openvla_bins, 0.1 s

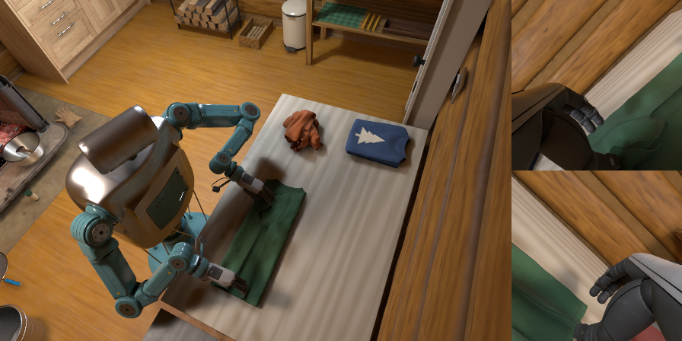R -63 387 1135, 41 61 68, 81 10 -58, 42, tips 15 18 124, 21 75 125, 4 75 125. L 29 114 1301, 42 62 67, -80 -9 59, 42, tips 15 -18 124, 21 -76 125, 4 -76 125. Base. Camera 1223, -11 -55 -83

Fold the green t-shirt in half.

129 129 128 129 126 129 111 128 128 128 128 128 128 128 128 128 129 128 128 131 124 130 113 128 128 128 128 128 128 128 128 128 128 128 128
